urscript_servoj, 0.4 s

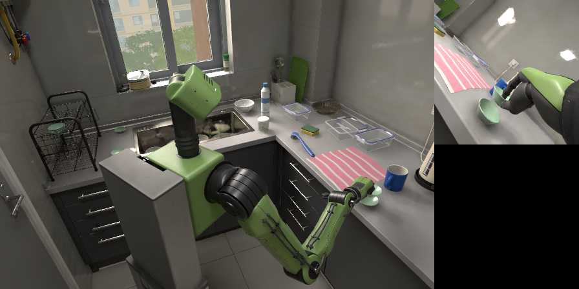R joints 15 23 94 -34 13, 657 -336 903, 60 -23 -76, 78 -2 62, 0, tips 15 39 124, 22 53 125, 1 52 124, -10 43 55. Torso joints 679. Base. Camera -367 -528 1710, 61 61 -51, 67 -74 -8
servoj([0.2536, 0.3958, 1.6408, -0.5987, 0.2259])
rq_move(255)
set_thumb([0.015, 0.039, 0.124])
set_index([0.022, 0.053, 0.125])
set_middle([0.001, 0.052, 0.124])
set_ring([-0.010, 0.043, 0.055])
set_torso([0.679])
set_base([0.000, 0.000, 0.0000])

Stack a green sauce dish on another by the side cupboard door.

servoj([0.2467, 0.3871, 1.6057, -0.5377, 0.2008])
set_thumb([0.015, 0.069, 0.109])
set_index([0.019, 0.037, 0.117])
set_middle([0.005, 0.040, 0.117])
set_base([0.000, 0.000, 0.0001])
